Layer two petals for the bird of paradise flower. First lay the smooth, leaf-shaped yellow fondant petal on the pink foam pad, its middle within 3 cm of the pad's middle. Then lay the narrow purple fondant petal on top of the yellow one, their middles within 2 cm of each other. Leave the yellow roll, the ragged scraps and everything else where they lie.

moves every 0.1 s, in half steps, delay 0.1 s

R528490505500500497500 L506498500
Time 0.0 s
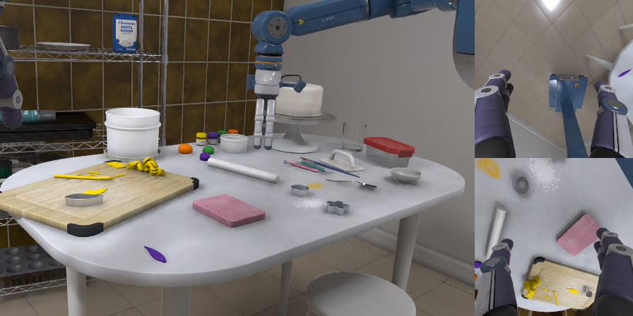C515 R515556516500600500493500400126t500425646i512574647m488574647e595473530 L442523348500600500508500600126t500575645i512426647m488426647e521429342

hold
hold
hold
hold
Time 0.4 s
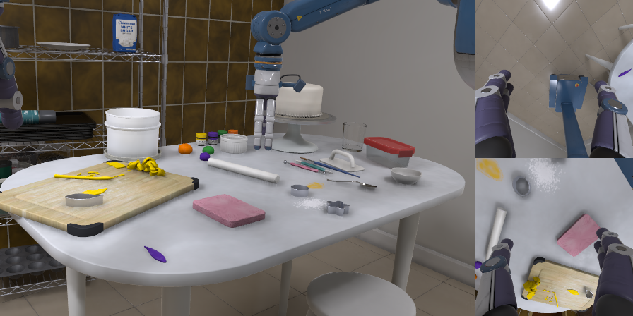C515 R515556516501600501493501400126t500425646i512574647m488574647e592463529 L442523347500600500508500600126t500575645i512426647m488426647e521429342

hold
hold
hold
L504498498
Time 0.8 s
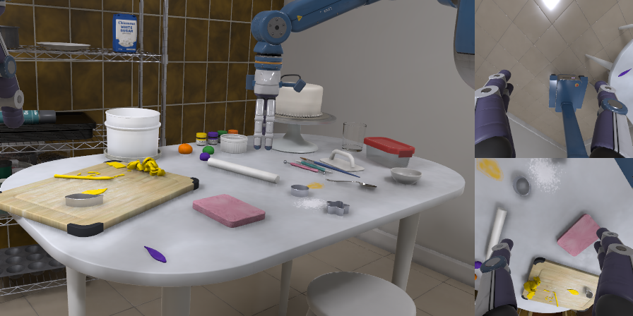C515 R515556516501600500493500400126t500425646i512574647m488574647e592463529 L442523348500600500508500600126t500575645i512426647m488426647e521429342

hold
hold
R526490511501496501500
R520490519506490503500
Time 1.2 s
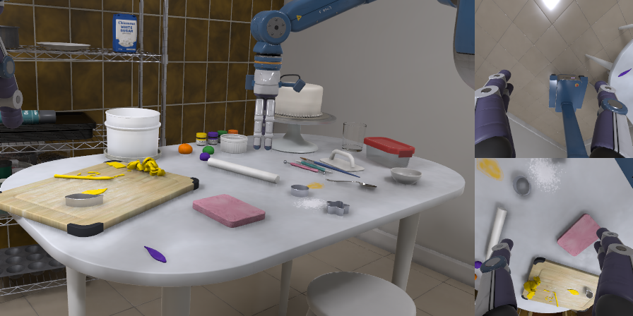C515 R515556516501600501494501400126t500425646i512574647m488574647e591463529 L442523348500600500508500600126t500575645i512426647m488426647e521429342

R513488529511484505500
R506486539517476508500
R498484548521470509500
R490480557527462509500
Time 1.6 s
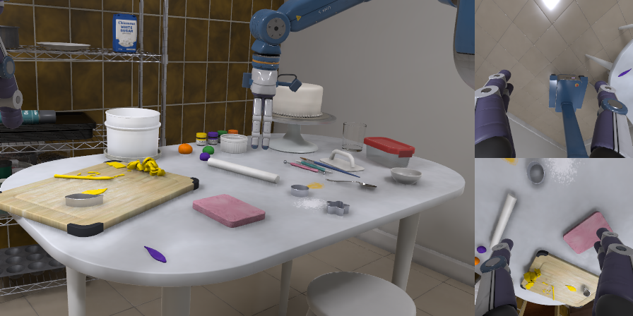C515 R510555523494599512509512401126t500425646i512574647m488574647e590461529 L442523348500600500508500600126t500575645i512426647m488426647e521429342

R484474560533454509500
R472468561537446511500
R460462562541438509500
R452456559545432505500
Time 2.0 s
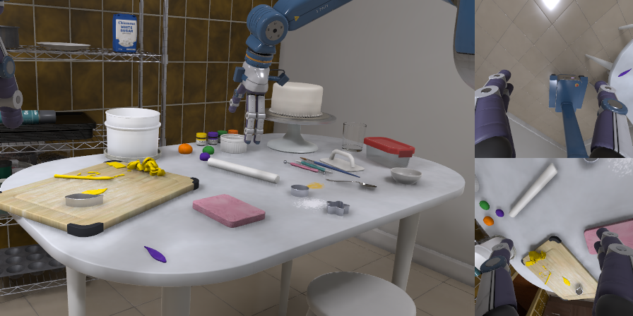C515 R500550535479593532542538418126t500425646i512574647m488574647e586456527 L442523348500600500508500600126t500575645i512426647m488426647e521429342

R442450552551426502500
R432442542557416499500
R426440526559410496500
R420438512566404492500
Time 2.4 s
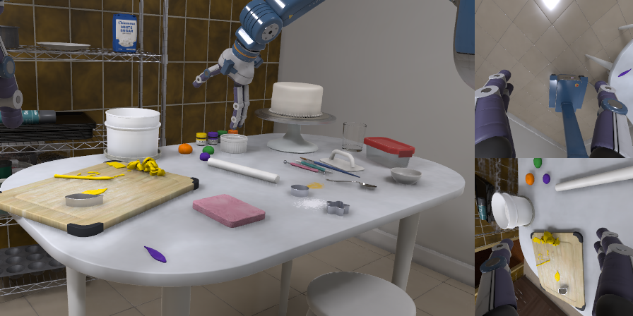C515 R482540543456577546576559472126t500425646i512574647m488574647e579447523 L442523348500600500508500600126t500575645i512426647m488426647e521429342

R416440495570400487500
R416446475573396482500
R421454455577392477500
R431466439581390473500
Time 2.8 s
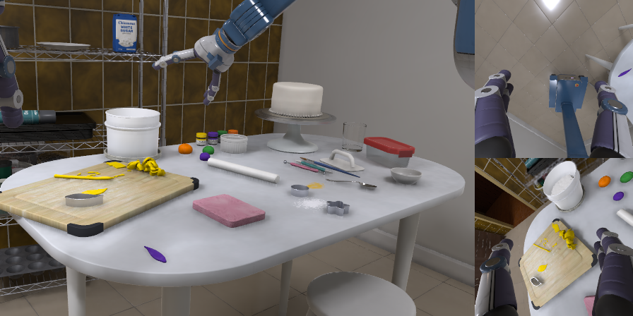C515 R463529538432562540571541557126t500425646i512574647m488574647e569440517 L442523348500600500508500600126t500575645i512426647m488426647e521429342

R440478426587386470500
R456492419587388467500
R470506413591386466500
R487516415593386464500
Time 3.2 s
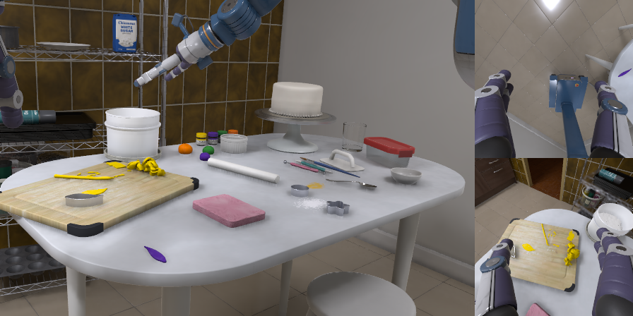C515 R450529521423561517503477597126t500425646i512574647m488574647e558435509 L442523348500600500508500600126t500575645i512426647m488426647e521429342

R507528421591386463500
R525536427593384461500
R536540440594386460500
R541542454597388460500
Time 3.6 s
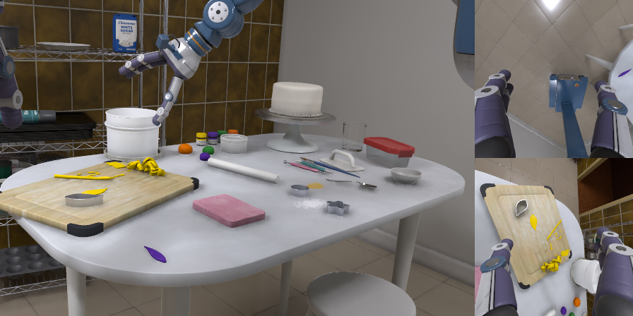C515 R449539507435576502430439536126t500425646i512574647m488574647e548434500 L442523348500600500508500600126t500575645i512426647m488426647e521429342

R542540468594396463500
R539534479595396464500
R530528492593400464500
R520520502591404466500
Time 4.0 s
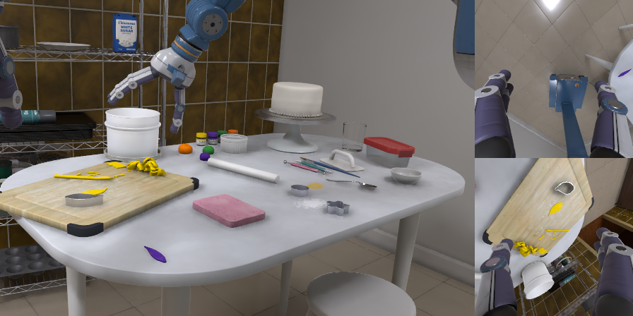C515 R451546505451586515424467444126t500425646i512574647m488574647e539434489 L442523348500600500508500600126t500575645i512426647m488426647e521429342

R509512508587410467500
R497502511581418470500
R487494510577424472500
R479486508573430473500
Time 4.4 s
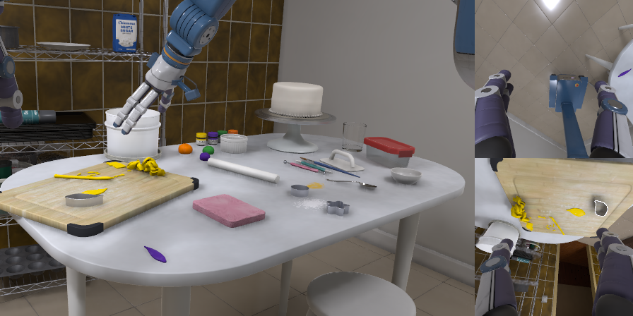C515 R448546508454581537472526408126t500425646i512574647m488574647e532436479 L442523348500600500508500600126t500575645i512426647m488426647e521429342

R476482502570434476500
R474480498565442479500
R470478494559446482500
R471478489551456485500
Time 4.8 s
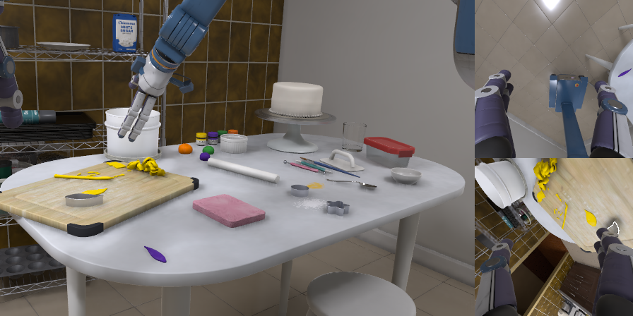C515 R441542508447568550518567428126t500425646i512574647m488574647e528438472 L442523348500600500508500600126t500575645i512426647m488426647e521429342

R474478486545460488500
R478480485539466491500
R483482486532472492500
R488486489524480495500
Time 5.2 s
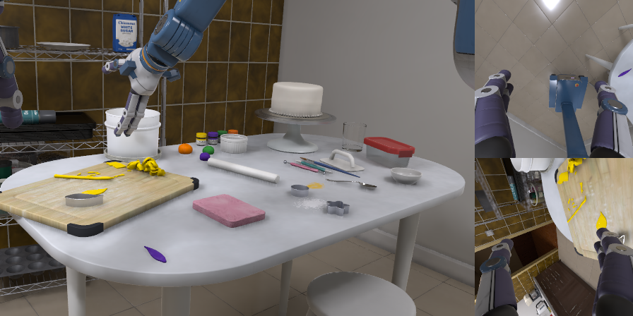C515 R434538505439558554538581457126t500425646i512574647m488574647e526440467 L442523348500600500508500600126t500575645i512426647m488426647e521429342

R496490493516488498500
R503496497508494500500
R506498500
hold
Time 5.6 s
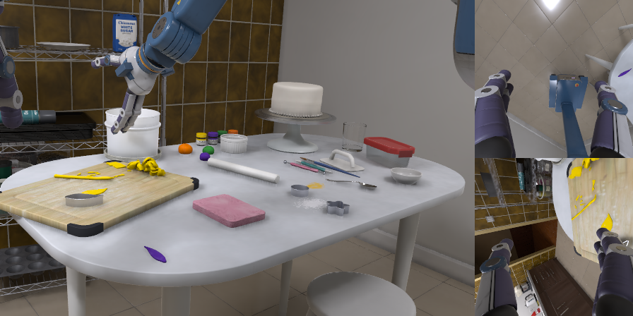C515 R432537503436554554542584466126t500425646i512574647m488574647e525440465 L442523348500600500508500600126t500575645i512426647m488426647e521429342

hold
hold
hold
hold
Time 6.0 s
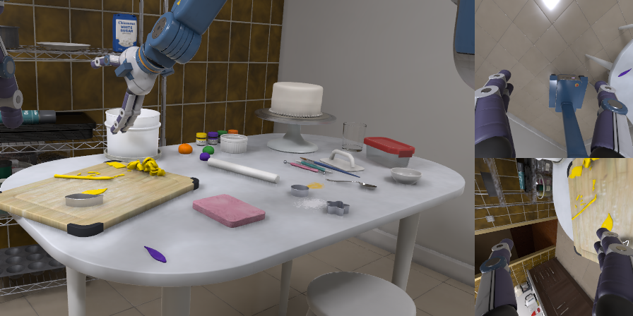C515 R432537503436554554542584465126t500425646i512574647m488574647e525440465 L442523348500600500508500600126t500575645i512426647m488426647e521429342

R510498504
R511496503
hold
R509498503
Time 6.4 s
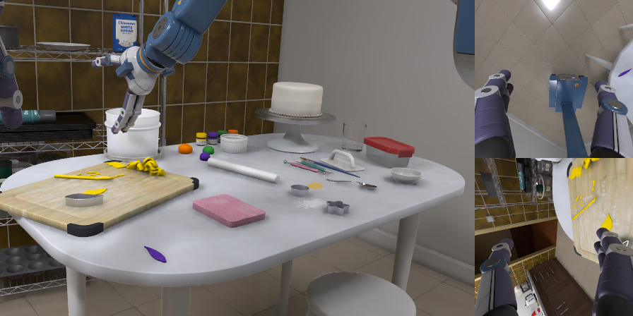C515 R432537503436554554542584465126t500425646i512574647m488574647e525440466 L442523348500600500508500600126t500575645i512426647m488426647e521429342

hold
L506500500
R507510501e483548495 L506510500e470562502
R507524501e483564495 L506524500e470578502
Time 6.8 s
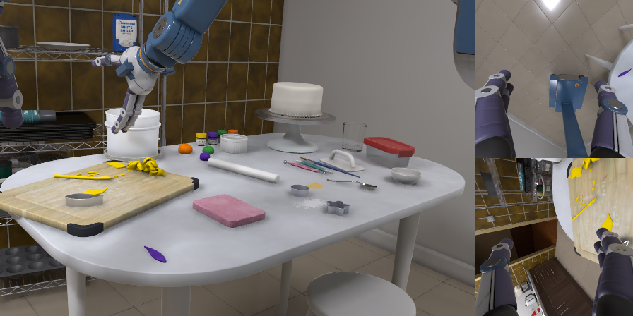C515 R432537503436554554542584465126t500425646i512574647m488574647e525441466 L442524348500600500508500600126t500575645i512426647m488426647e521430342

R509542503e483580495 L506540500e470592502
R509552503e482588496 L504550498e469598503
R509548503e482586496 L504548498e470596502
R507542501e483580495 L506542500e470594502
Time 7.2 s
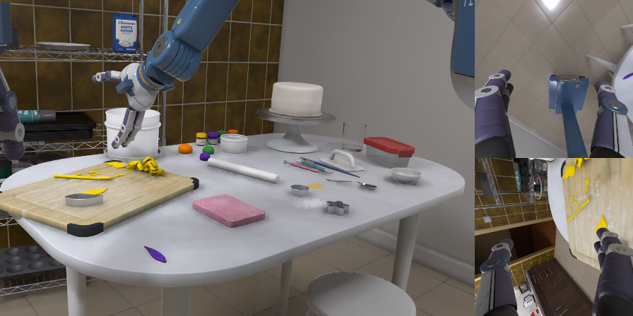C515 R432548504436554554542584465126t500425646i512574647m488574647e524450466 L442535348500600500508500600126t500575645i512426647m488426647e520439342

R507534501e486576495 L506534500e473590502
R510540501e486580495 L507538498e473592502
R507538501e486578495 L506538500e473592502
R507540501e486578495 L506538500e473592502
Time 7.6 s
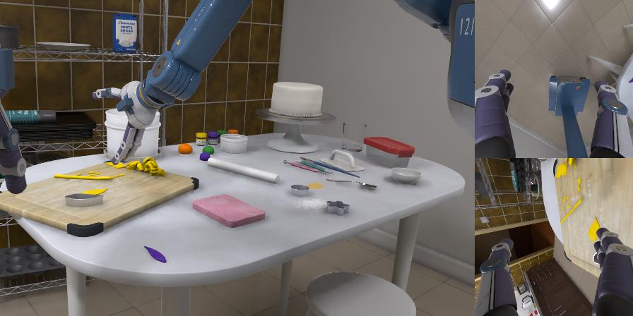C515 R432556503436554554542584465126t500425646i512574647m488574647e524459466 L442542348500600500508500600126t500575645i512426647m488426647e520447342

R507536501e487576496 L506536500e473592502
R507528501e490568496 L506528500e476586502
hold
R509502503
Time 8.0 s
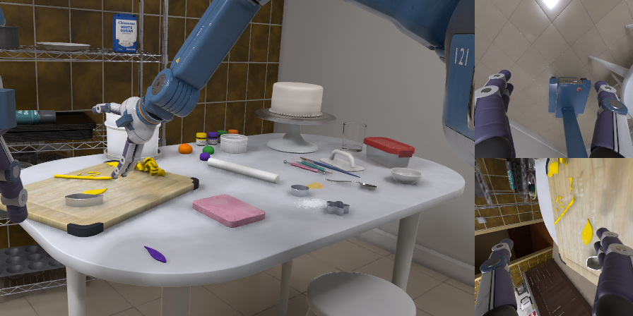C515 R432562503436554554542584465126t500425646i512574647m488574647e525465466 L442548348500600500508500600126t500575645i512426647m488426647e521454342

hold
hold
R507500501
R506500503
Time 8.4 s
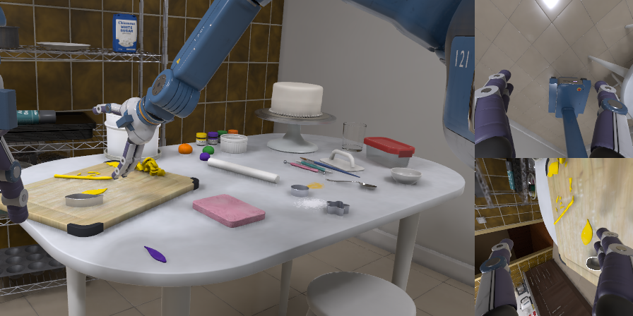C515 R432562503436554554542584465126t500425646i512574647m488574647e525465466 L442548348500600500508500600126t500575645i512426647m488426647e521454342

R493502507
R476504513
R457510519500498500500
R441516527
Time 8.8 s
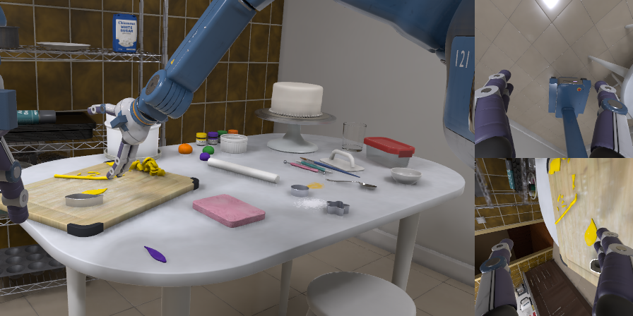C515 R426563506436554554542584465126t500425646i512574647m488574647e523470466 L442548348500600500508500600126t500575645i512426647m488426647e521454342

R437522528
R443526525500498500500
R464530515
R485530507
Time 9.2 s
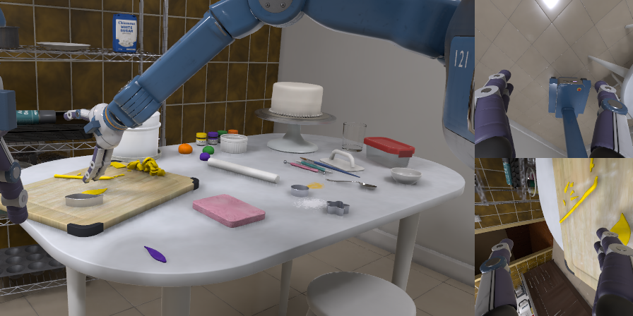C515 R412569511436555553543583465126t500425646i512574647m488574647e519488466 L442548348500600500508500600126t500575645i512426647m488426647e521454342

R506520500500500500500
R518512498
R523504497
R525502497
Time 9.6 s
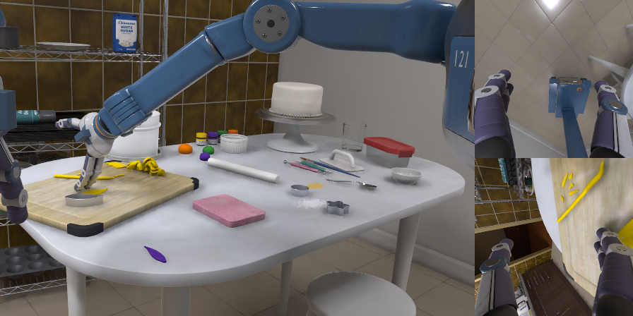C515 R410573511436556553544583465126t500425646i512574647m488573647e518495466 L442548348500600500508500600126t500575645i512426647m488426647e521454342

R525500497
R524500498
Rm500502499
Ri500502499
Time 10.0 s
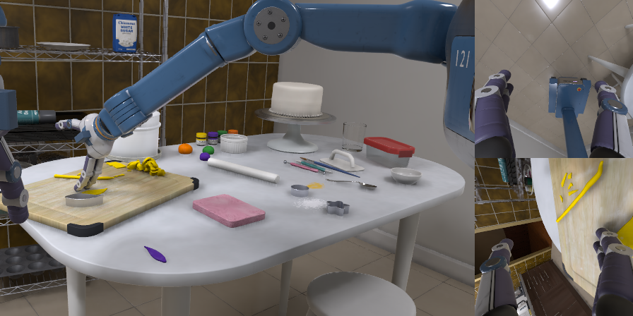C515 R410573511436556553544583465126t500425646i512573647m488572647e518496466 L442548348500600500508500600126t500575645i512426647m488426647e521454342

hold
R527498498m500503499
R530498498500500500500i500503499
R532498498497500497500m500504499
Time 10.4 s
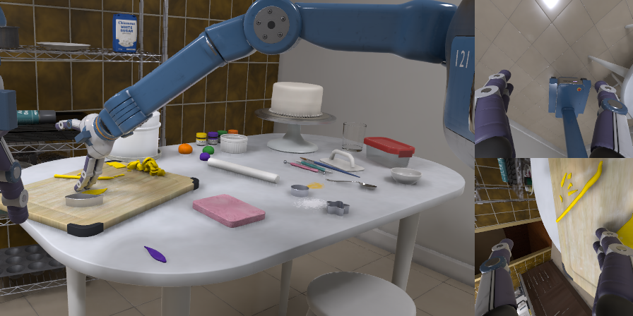C515 R410573511436556552544583465126t500425646i512572647m488572647e518495466 L442548348500600500508500600126t500575645i512426647m488426647e521454342

R535498498496500496500
R538500495496500493500i500504499
R539502494494500492500m500504498
R542504493493500490500i500503499m500504498
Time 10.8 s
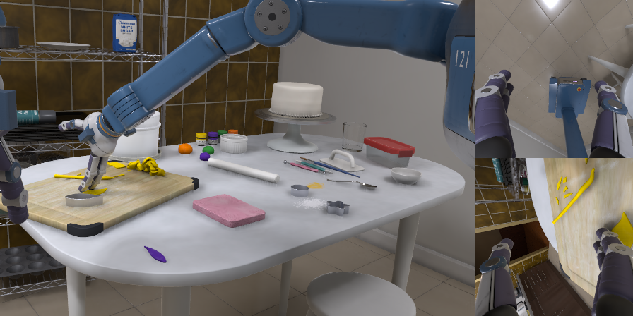C515 R413573511439561550548579462126t500425646i512573647m488573647e519491467 L442548348500600500508500600126t500575645i512426647m488426647e521454342

R544504495491500489500
R548504493490500487500
R551506493488500486500m500505498
R552506492488500486500i500505498
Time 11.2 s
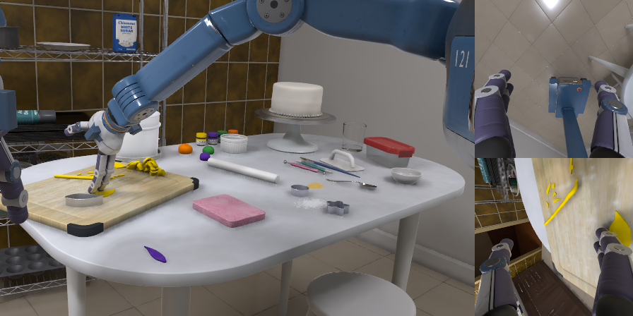C515 R418574510444570545555572457126t500425646i512573647m488574647e520486469 L442548348500600500508500600126t500575645i512426647m488426647e521454342

R554508493488502483500
R551510493488502483500i500504497
R548510493488500483500
R544510495490500487500i500504498
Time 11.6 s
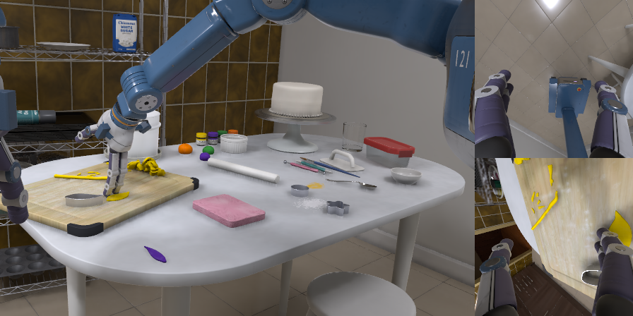C515 R425576508452579538562561450126t500425646i512575646m488574647e521481471 L442548348500600500508500600126t500575645i512426647m488426647e521454342

R541508495491500489500
R537508496494502489500
R534508496494502489500
R528506497494500492500i500502499
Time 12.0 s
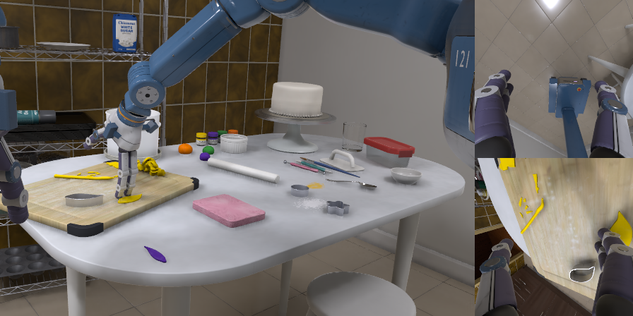C515 R430578507459585533566553447126t500425646i512576646m488575646e522479472 L442548348500600500508500600126t500575645i512426647m488426647e521454342

R524504498497500494500
R517494500i500501500
R511482503501502499500t500504500i500494500m500497499
R511480500498502496500t500512500i500486501m500487500
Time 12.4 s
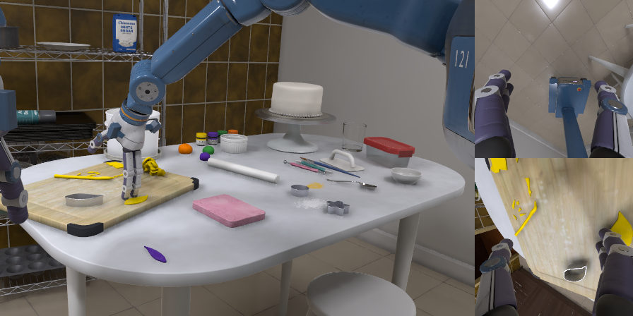C515 R432577507462587531568549446126t500426646i512575646m488576646e523477473 L442548348500600500508500600126t500575645i512426647m488426647e521454342

R518488495496500493500t500512500i500486501m500486501
R525496491493500490500t500510499i500487500m500487500
R531500488490500487500t500507499i500488500m500487500
R534500485487502482500t500505500i500488500m500487500
